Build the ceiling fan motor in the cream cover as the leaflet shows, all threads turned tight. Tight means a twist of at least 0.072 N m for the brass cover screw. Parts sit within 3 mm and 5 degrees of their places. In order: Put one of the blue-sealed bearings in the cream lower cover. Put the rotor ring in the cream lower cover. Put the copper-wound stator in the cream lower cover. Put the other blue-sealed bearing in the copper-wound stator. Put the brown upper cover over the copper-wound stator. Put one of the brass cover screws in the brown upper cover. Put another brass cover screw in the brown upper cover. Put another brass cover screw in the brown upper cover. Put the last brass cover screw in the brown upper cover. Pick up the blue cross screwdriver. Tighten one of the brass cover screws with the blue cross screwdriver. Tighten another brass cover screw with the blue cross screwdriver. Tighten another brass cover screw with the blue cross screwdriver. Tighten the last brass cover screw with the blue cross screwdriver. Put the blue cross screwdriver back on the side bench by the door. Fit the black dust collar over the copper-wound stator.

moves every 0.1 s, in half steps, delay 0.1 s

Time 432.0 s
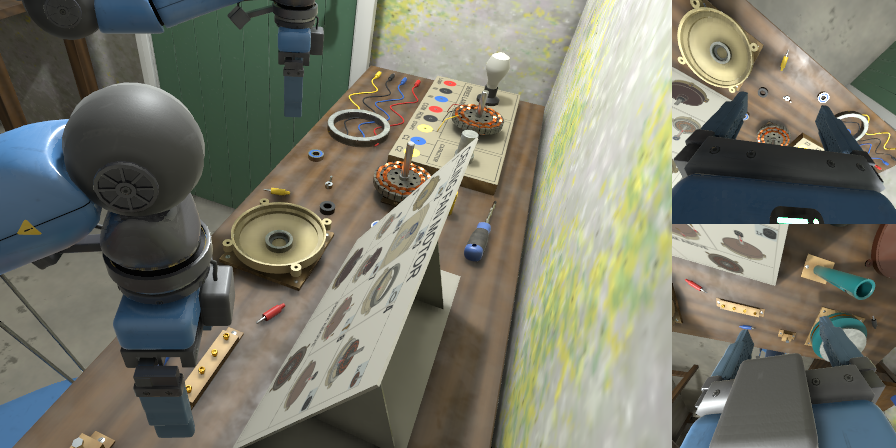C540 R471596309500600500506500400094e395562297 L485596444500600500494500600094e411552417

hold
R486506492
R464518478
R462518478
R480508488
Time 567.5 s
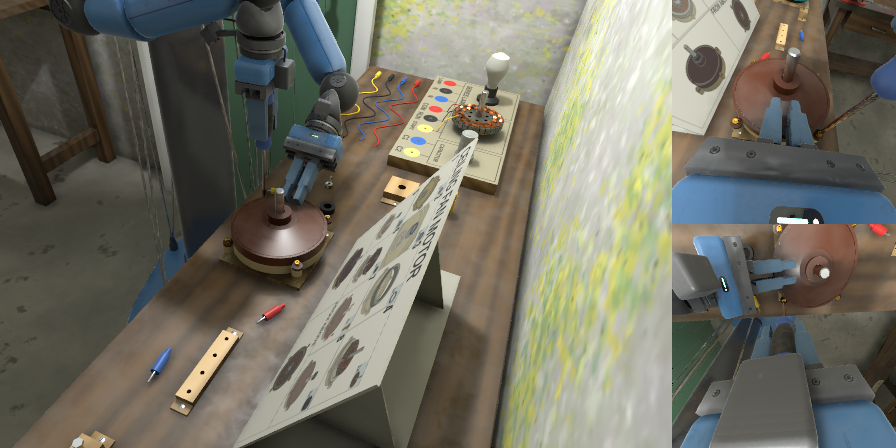C540 R474601424500600500486500401030e402563449 L487627413468549419407500536013e476559523

R498500499500384500500
R498500499500384500500
R498500499499384502500
R499500497499382502500
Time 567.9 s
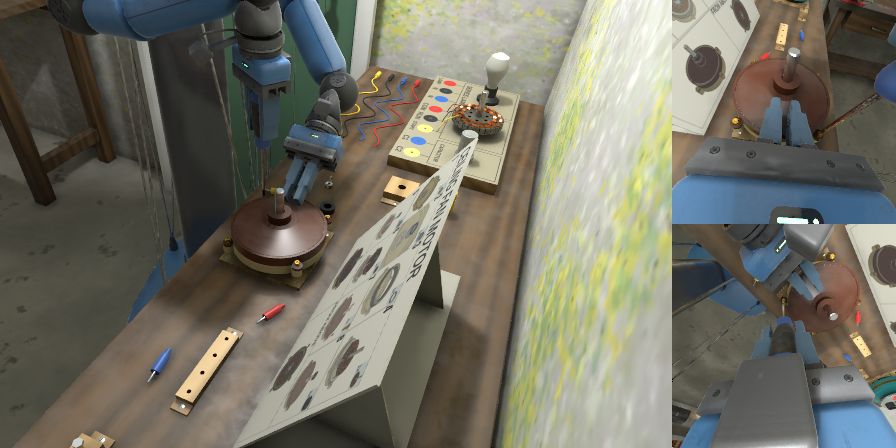C540 R474601424500600500568500426030e401563449 L487627413468549419407500536013e476559523

R499500497500382500500
R499500497502384501500
R499500497500392500500
R499500497500432500500
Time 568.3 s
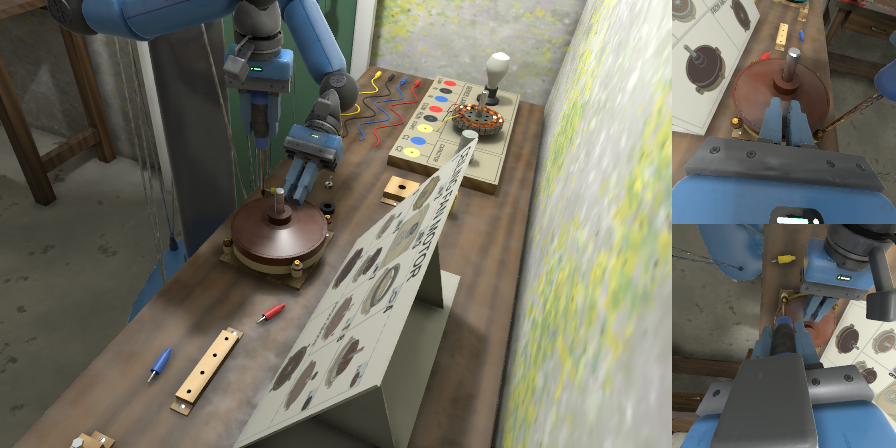C540 R473601424500600500600500506030e401563449 L487627413468549419407500536013e476559523

hold
R501500498500496500500
hold
hold
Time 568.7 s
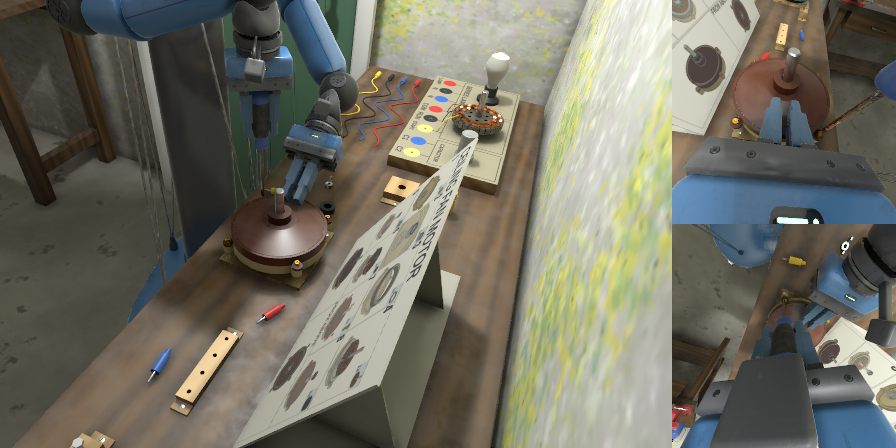C540 R473601424500600500597500526030e401563449 L487627413468549419407500536013e476559523

R504508501
R507516505500508500500
R504512501500550500500
R501506498500594500500
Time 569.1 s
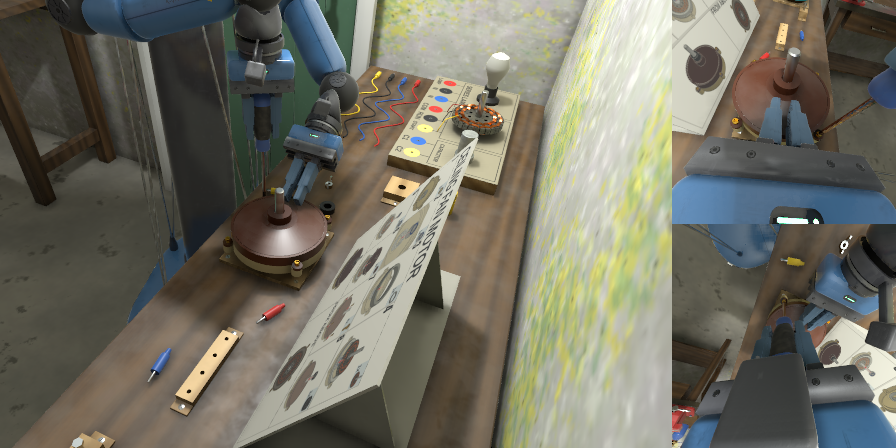C540 R474602424500600499598501518030e401563450 L487627413468549419407500536013e476558523

R499508496503614499500
R501506496502618501500
R503506499500616500500
R503506499500616500500
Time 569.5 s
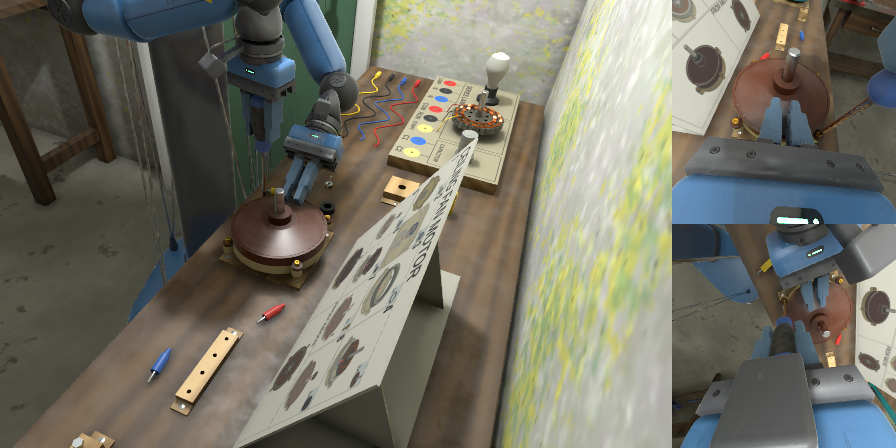C540 R474603424500600500579500439030e401563449 L487627413468549419407500536013e476559523

R503506497500618500500
R503506497500618500500
R501506496500618500500
R501506496500618500500
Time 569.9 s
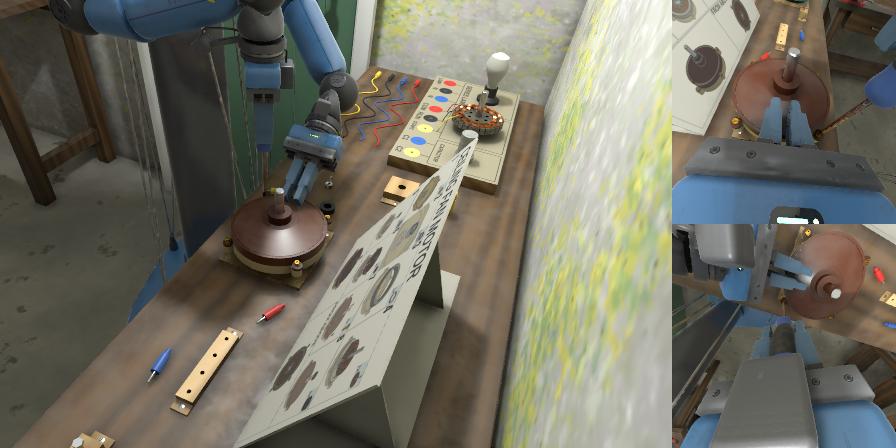C540 R474603424499600500502500400030e402563449 L487627413468549419407500536013e476559523

R502506494500618500500
R502506494500616500500
R500506494498616499500
R499506496498618499500
